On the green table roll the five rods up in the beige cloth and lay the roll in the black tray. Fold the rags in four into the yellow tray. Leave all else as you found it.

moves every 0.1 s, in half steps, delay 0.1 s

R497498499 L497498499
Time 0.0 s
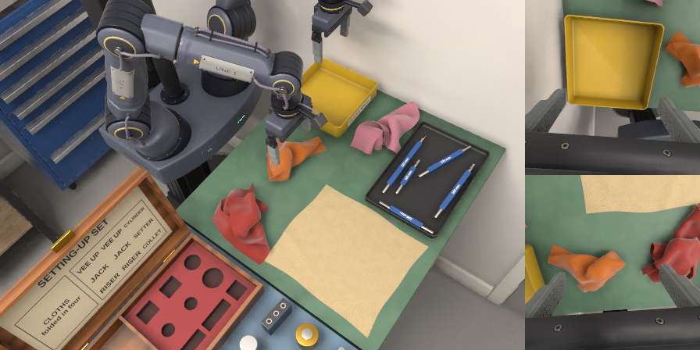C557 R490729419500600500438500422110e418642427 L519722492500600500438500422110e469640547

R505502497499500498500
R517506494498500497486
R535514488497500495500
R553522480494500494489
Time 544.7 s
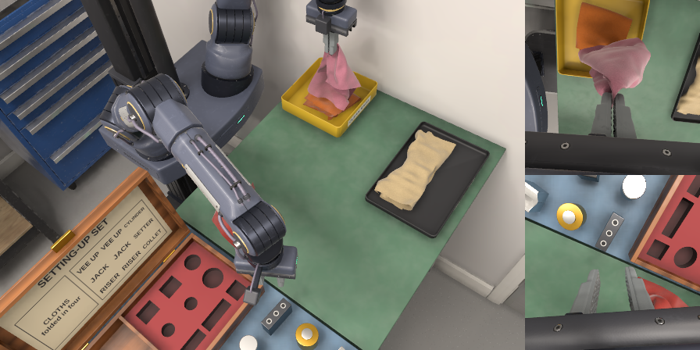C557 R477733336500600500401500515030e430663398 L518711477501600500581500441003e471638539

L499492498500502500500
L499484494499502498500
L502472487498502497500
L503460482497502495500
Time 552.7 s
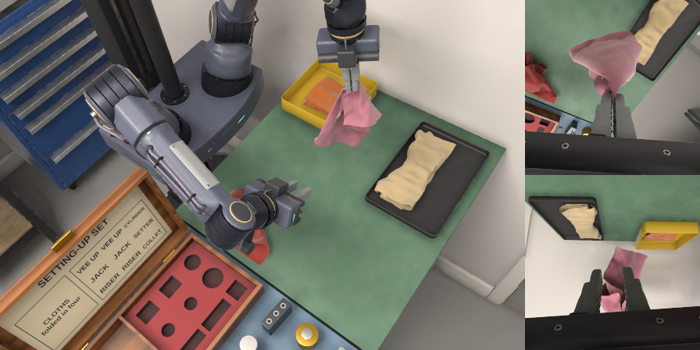C557 R496714380555554564420510560024e414654397 L523682417511599491598488482003e477649485

R516486553529508482500
R516486553527508483500
R515488556527508483500
R517488555527508483500
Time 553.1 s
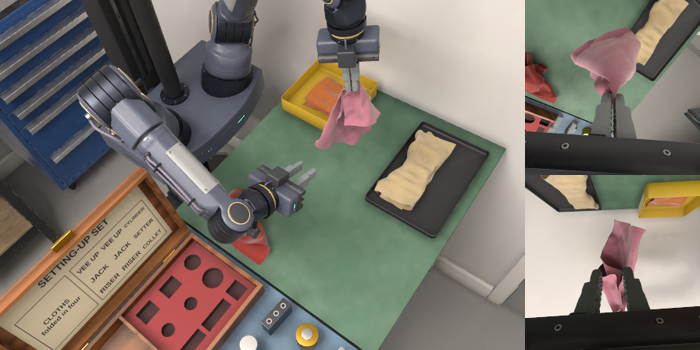C557 R499711391563534570424506565024e411654396 L523682417511599491598488482003e477649485

R515488552527506483500
R514488546524506486500
R510490536520504490500
R507492526512504493500
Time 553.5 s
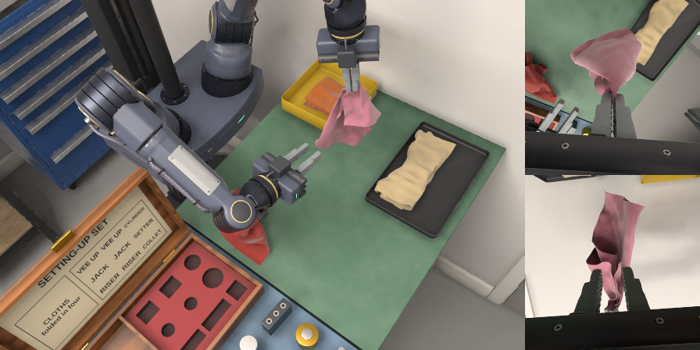C557 R503709401569513571428501570024e410654395 L524682417511599491598488482003e477649485

R501496513507502496500
R500498507
hold
hold
hold
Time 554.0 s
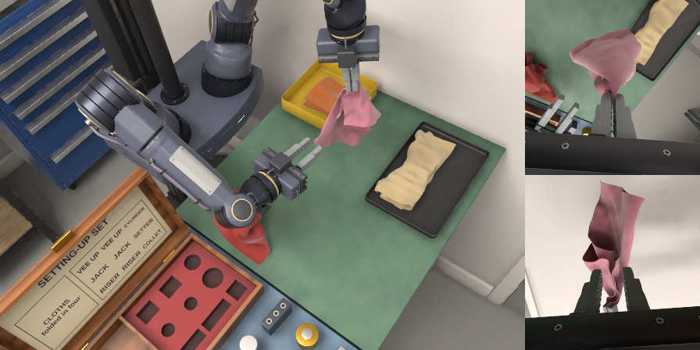C557 R503709403570509571429500570024e410655395 L524682417511599491598488482003e477649485

hold
hold
hold
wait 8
R502498508
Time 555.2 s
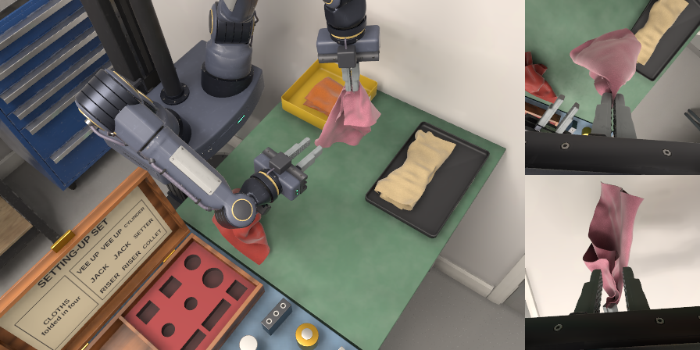C557 R503709403570509571429500570024e410655395 L524682417511599491598488482003e477649485

R507496512
R512492521
R519490528
R522488533
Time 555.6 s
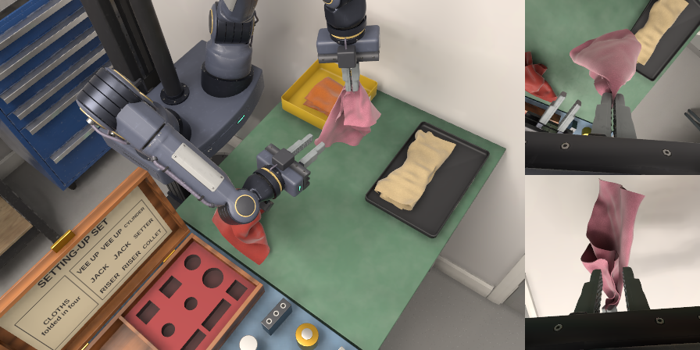C557 R506707406570509571429500570024e411654396 L524682417511599491598488482003e477649485

R523488535
R523486535
R521488531500500500494
R519492528
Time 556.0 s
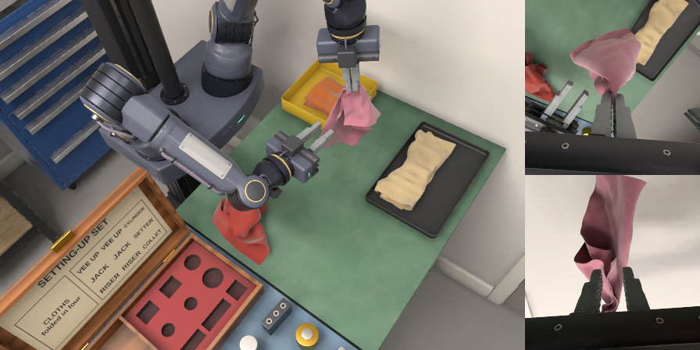C557 R511705412570509571429500570024e412653397 L524682417511599491598488482003e477649485

R520496525
R517498520e517500509
R514498520
R513500518
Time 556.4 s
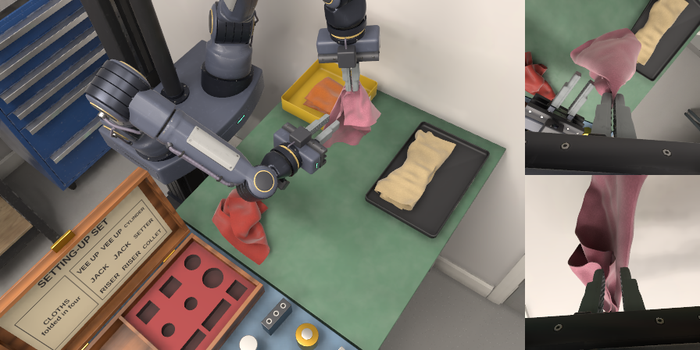C557 R515705417570509571429500570018e415653400 L524682417511599491598488482003e477648485

R513500518
R512500516
R511500514
R510500513
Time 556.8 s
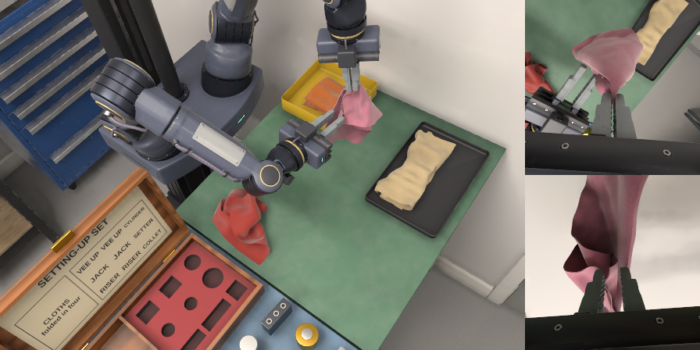C557 R517705419570509571429500570018e417653400 L524682417511599491598488482003e476648485

R506500510
hold
hold
hold
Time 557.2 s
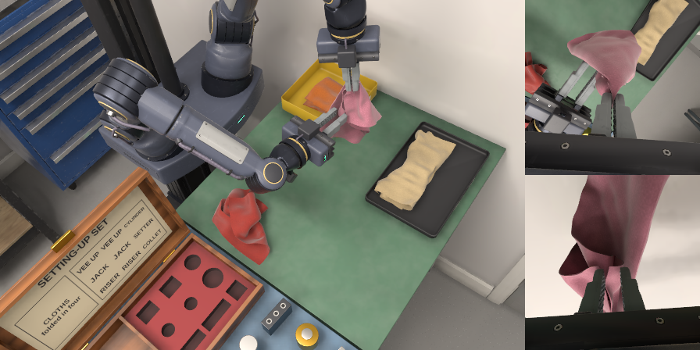C557 R519705421570509571429500570018e418654400 L524682417511599491598488482003e476648485

hold
hold
hold
hold
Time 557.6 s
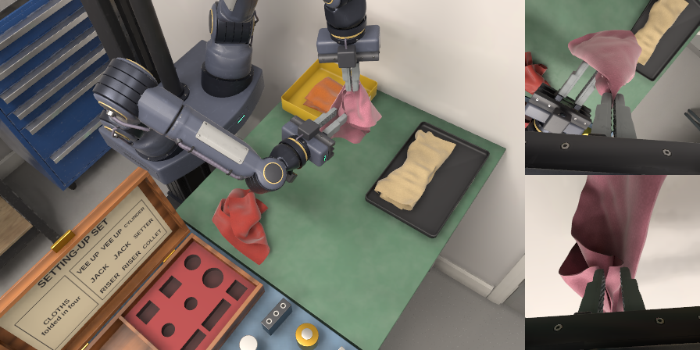C557 R519705421570509571429500570018e418654400 L524682417511599491598488482003e476648485

hold
hold
hold
R498502501
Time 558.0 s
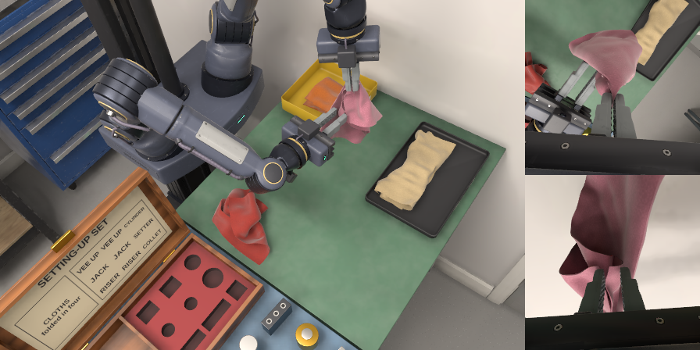C557 R519705421570509571429500570018e418654400 L524682417511599491598488482003e476648485

R497504499
R495508499
R493512497
R492516495
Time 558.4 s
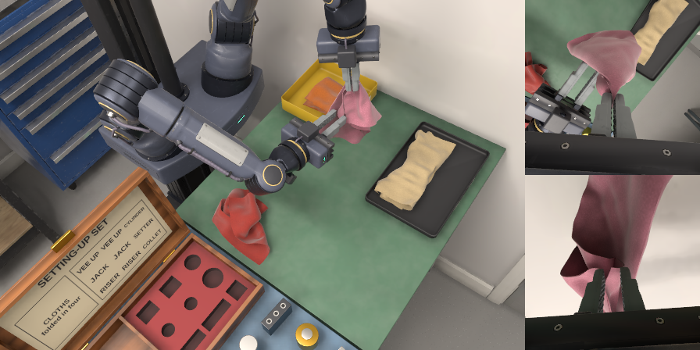C557 R518707420570509571429500570018e418654399 L524682417511599491598488482003e476648485

R492518495
R496516500
R499514505
R502512508
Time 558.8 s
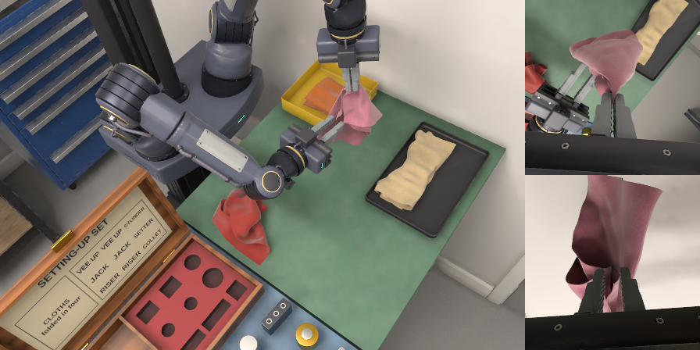C557 R517710419570509571429500570018e419655398 L524682417511599491598488482003e476648485

R505510509
R504506507
R501504506
hold
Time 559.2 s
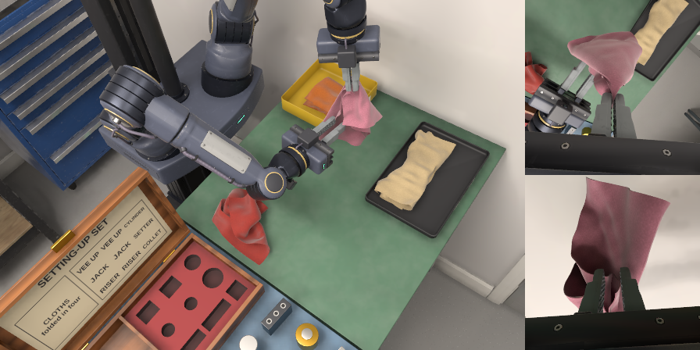C557 R518712420570509571429500570018e420656398 L524682417511599491598488482003e476648485

hold
R499498503
hold
hold
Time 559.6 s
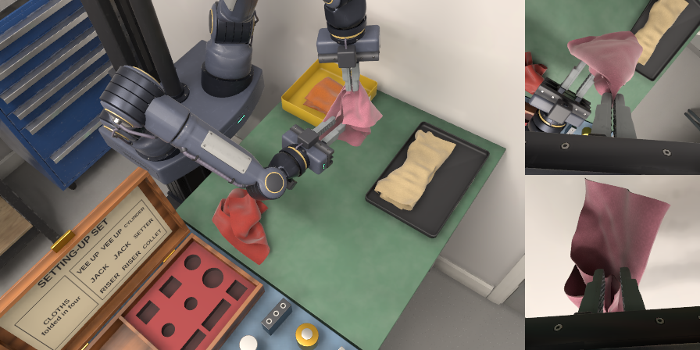C557 R518713421570509571429500570018e420656398 L524682417511599491598488482003e476648485

hold
hold
hold
hold
hold
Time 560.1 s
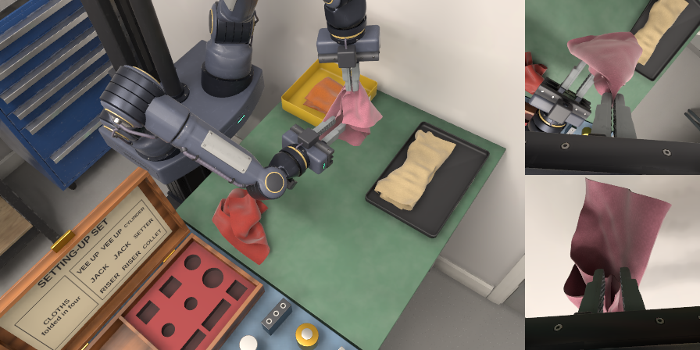C557 R518713421570509571429500570018e420656398 L524682417511599491598488482003e476648485

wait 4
R499498503
R499496505
R500492507
R501490509500500500496
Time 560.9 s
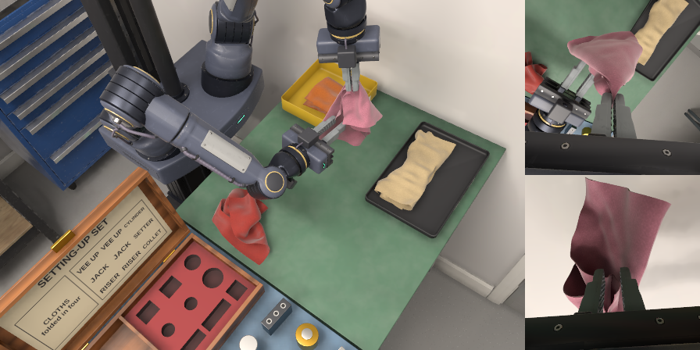C557 R518712421570509571429500570018e420656398 L524682417511599491598488482003e476648485

R500488507
R500486507
R499486505499500498505
R500484504
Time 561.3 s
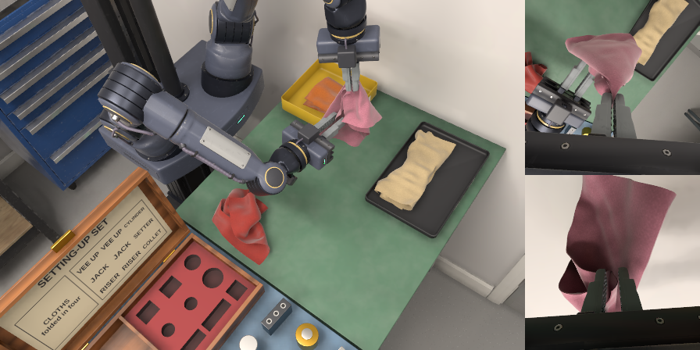C557 R518710422570509571429500570013e419655399 L524682417511599491598488482003e476648485

R499486503
R499486503
R499490503
R499492503
